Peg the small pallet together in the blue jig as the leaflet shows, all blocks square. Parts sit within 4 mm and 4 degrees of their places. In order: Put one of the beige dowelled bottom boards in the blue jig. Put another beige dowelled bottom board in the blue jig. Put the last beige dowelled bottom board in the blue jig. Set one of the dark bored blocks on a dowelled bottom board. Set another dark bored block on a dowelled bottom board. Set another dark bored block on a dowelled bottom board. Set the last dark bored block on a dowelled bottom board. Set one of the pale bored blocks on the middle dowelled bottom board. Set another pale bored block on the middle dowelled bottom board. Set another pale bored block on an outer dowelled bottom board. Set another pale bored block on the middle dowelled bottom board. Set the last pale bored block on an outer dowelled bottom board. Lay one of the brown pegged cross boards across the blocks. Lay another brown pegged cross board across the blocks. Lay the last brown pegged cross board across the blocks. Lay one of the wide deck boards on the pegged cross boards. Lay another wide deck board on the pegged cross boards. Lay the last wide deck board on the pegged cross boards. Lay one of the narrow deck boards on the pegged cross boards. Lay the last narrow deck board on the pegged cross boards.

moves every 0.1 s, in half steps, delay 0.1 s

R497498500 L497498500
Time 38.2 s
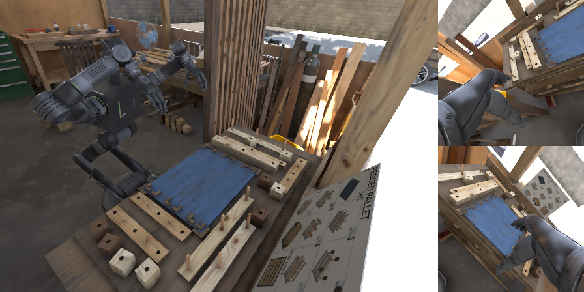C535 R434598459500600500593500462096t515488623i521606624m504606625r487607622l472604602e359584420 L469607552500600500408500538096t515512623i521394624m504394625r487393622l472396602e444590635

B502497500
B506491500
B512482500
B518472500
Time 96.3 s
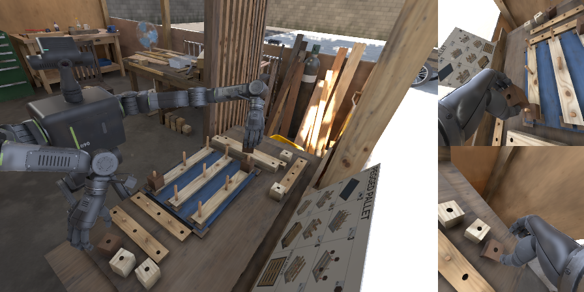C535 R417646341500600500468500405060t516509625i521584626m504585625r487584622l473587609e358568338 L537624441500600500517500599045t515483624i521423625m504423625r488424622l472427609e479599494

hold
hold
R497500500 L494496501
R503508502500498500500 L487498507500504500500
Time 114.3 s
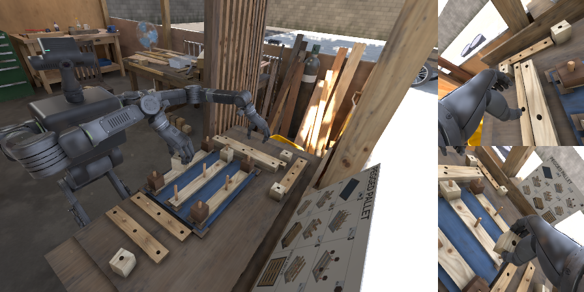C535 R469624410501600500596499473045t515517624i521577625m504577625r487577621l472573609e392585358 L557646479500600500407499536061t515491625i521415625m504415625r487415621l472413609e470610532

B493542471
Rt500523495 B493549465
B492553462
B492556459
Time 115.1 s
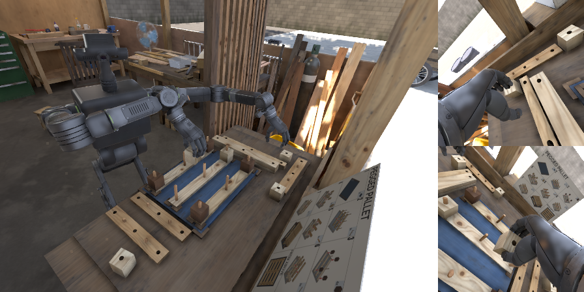C535 R482624422500600500589500455045t515517624i521577625m504577625r487577621l472573609e395585386 L581646473499600500416499554061t515491625i521415625m504415625r487415621l472413609e506610541

B493546467
B494539473
B495529479
B497520485
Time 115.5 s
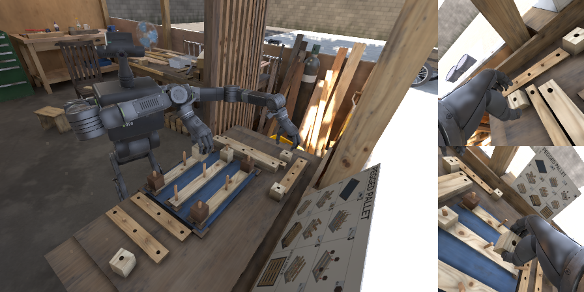C535 R489625428500600500584500446045t515517624i521577625m504577625r487577621l472573609e399585401 L593647468499600500422499562061t515491625i521415625m504415625r487415621l472413609e526610543

B498510492
hold
hold
hold
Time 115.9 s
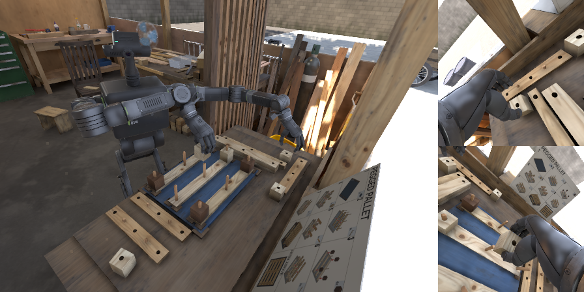C535 R490624428500600500583500444045t515517624i521577625m504577625r487577621l472573609e399585403 L595646466499600501423499564061t515491625i521415625m504415625r487415621l472413609e529610543

L500500503498500499500
hold
hold
hold
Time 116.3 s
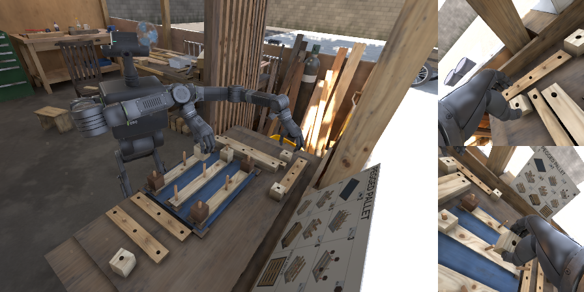C535 R490625428500600500583500444045t515517624i521577625m504577625r487577621l472573609e399585403 L595647466500600500423500564061t515491625i521415625m504415625r487415621l472413609e529610543

hold
R499508504 L498506506
R505520509500502500500 L503516512
R509534515 L505530519500498500500
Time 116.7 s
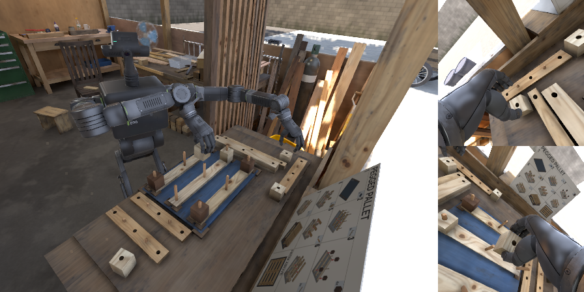C535 R490625428500600500583500444045t515517624i521577625m504577625r487577621l472573609e400586404 L595647467500600500423500564061t515491625i521415625m504415625r487415621l472413609e529611544

R509536515501502498500 L505534519
R504536511 L502534517
R502528507 L501526511
R500514503 L498514506
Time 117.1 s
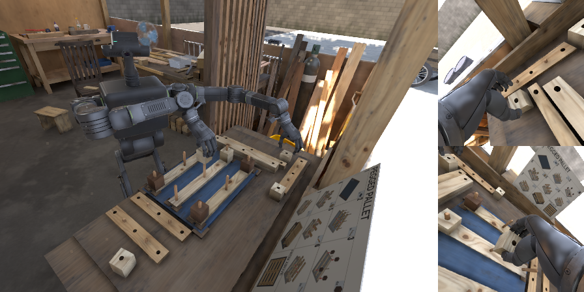C535 R492633431501600500582500443045t515517624i521577625m504577625r487577621l472573609e402589404 L596654470500600500422500563061t515491625i521415625m504415625r487415621l472413609e528612546

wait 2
L497496500
hold
R496500499502502501500 L497502500
R496504499t500523495i499487498m501492498r501498500 L497512500
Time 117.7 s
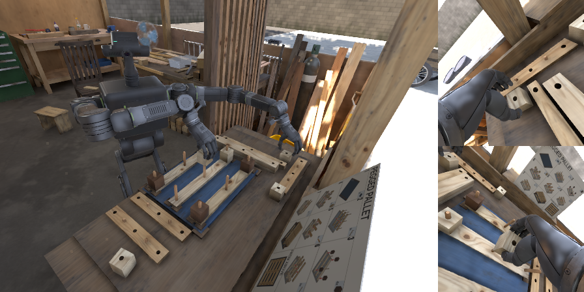C535 R493634431501600500582500443045t515517624i521577625m504577625r487577621l472573609e402590404 L596656470500600500422500563061t515491625i521415625m504415625r487415621l472413609e528612547

R496508499 L497524500
R496514502 L497532500
R496526502 L498530499
R496540502 L497522500
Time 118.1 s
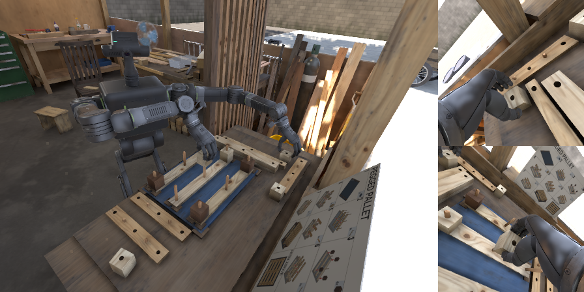C535 R492636431500600501582500442045t515517624i520577625m504577625r488577621l472573609e403591404 L597660470500600500422500563061t515491625i521415625m504415625r487415621l472413609e528613547

R497554500 L497510500t500495500i500506500m500506500r500506500l500505500
R497564500500502500500 Lt500489500i500511500m500511500r500511500l500511500
R497564500 Lt500495500i500502500m500501500r500505500l500505500
R496564502 Lt501482497i500508499m500503499r500504500l500504500
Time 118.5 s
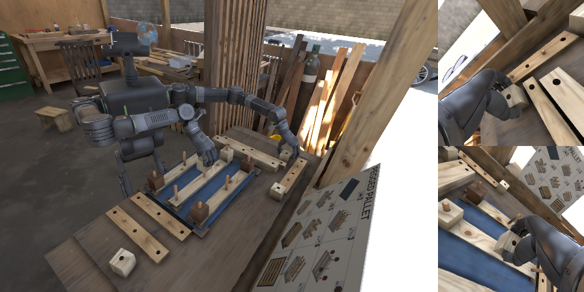C535 R492647431500600501581501442045t515517624i520577625m504577625r488577621l472573609e403597403 L597663470500600500422500563048t515485625i521422625m504422625r487423622l472421610e528614547

R496550502 L497496500t502468492i500515497m500507498r500504499
R496534502e506534499 L497494500t503461487i500521495m500511497r501506499
R497518500e501528498 L497486500t502464488m500510498
Re504522501 L497472500t502463487i499523495m500513497l500504500
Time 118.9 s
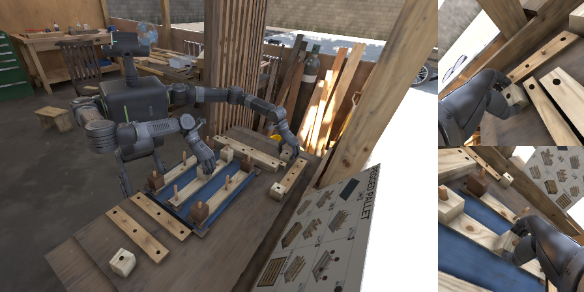C535 R492656431500600501581501442045t515517624i520577625m504577625r488577621l472573609e404601403 L597663470500600500422500563044t516481624i521422625m504422625r487423621l472423610e528614547

L497462500t501466489i499522496m500512498r500506499
L497458500t501469491i500519497m501510498r500505499
L497464500t500473493i500517497m501509498
Lt500477495i500514498m501508499r500504500
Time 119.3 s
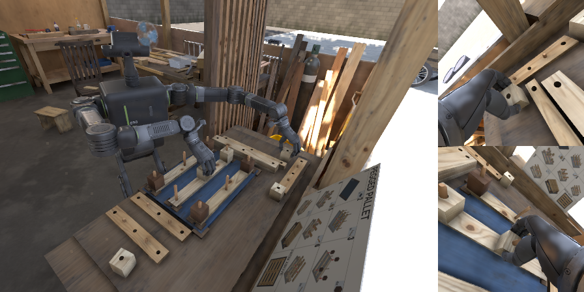C535 R492657431500600501581500442045t515517624i520577625m504577625r488577621l472573609e404604402 L597657470500600500422500563044t516481624i521422626m504422625r487423621l472427610e528613546

Lt499481496i500512498m500507499r500503500
Lt499483496i500511498m500506499
Lt499484497m500505499
Rt501517497i500491499m500494499r499498500 Lt499482497
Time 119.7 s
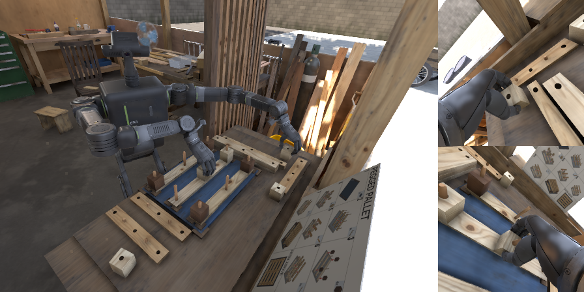C535 R492657431500600501581500442045t515517624i520577625m504577625r488577621l472573609e404604402 L597656470500600500422500563045t516482624i521422625m504423625r487423622l472427610e528613546

Rt500506500i500497500m500498500r500499500 Lt500478495i500512498m500506498r501504499
R497496500t500499500i500501500m500501500r500501500 L496494499t500475494i500513498m500507498
Rt500499500i500501500m500501500r501502500l500502500 L494486498
R497494500t500499500i500502500m500502500r500502500l500503500 L488474493t501474494
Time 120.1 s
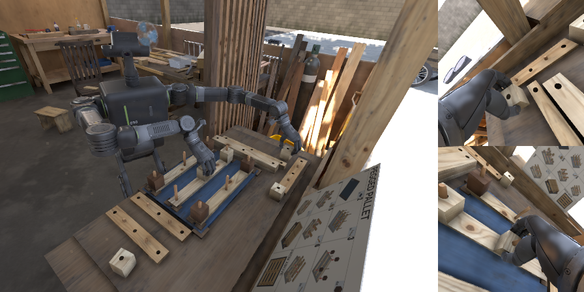C535 R492657431500600501581501442047t515516625i520578626m504578625r488578622l472573609e404604402 L597656470500600500422500563045t515483624i521423625m504423625r488423621l472427610e528613546

R497484500t500498500i500502500m500502500r500503500l500503500 L475462483i499514498
R494470498t500494500i500505500m500505500r500506500l500507500 L457454471
R489454488500504500500t500494500i500506500m500506500r500506500l500511500 L436450455
R481446472500510500500t500498500i500501500m500501500r500501500l500506500 L419452444e502486491
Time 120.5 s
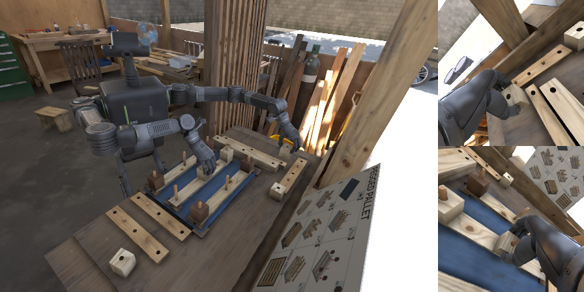C535 R492654431500600501581501442054t515513625i520581626m504581625r488582622l472578609e404602402 L593650467500600500422500563044t515482624i521423625m504423625r488423621l472427610e528612546

R469444450500520500500t500499500i500501500m500501500r499501500l500504500 L410458434500502500500t501475494i500513498
R459450429500528500500 L405462430
R447460409500536500500 L400464426
R441470397500540500500 L399464428
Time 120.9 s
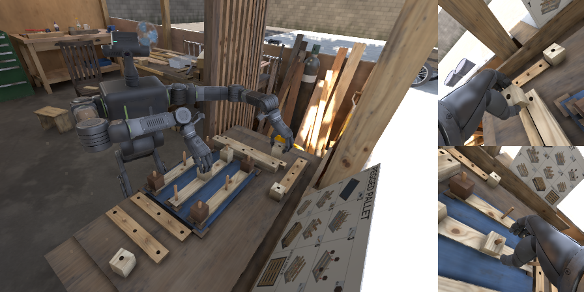C535 R488645423500600501574501433060t515509625i520584626m504584625r487585622l472587610e399597400 L577643456500600500423500564044t515482624i521423625m504423625r488423621l472427610e529609543

R438476392499542502500 L401468429t500476495r500503500
R436480391499542502500 L401470429
R436484393499542502500 L403474429e504488440
R436488391500542500500i501500500 L402474427497502500500e502484433
